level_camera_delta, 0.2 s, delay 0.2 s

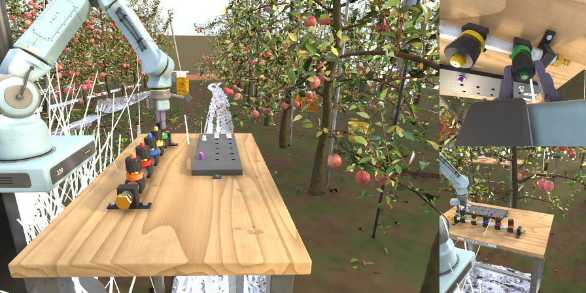R -193 211 915, 1 100 1, -49 0 87, 32. Camera 1155, 0 30 95, 100 0 0

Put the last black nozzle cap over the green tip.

R498500499500506500511
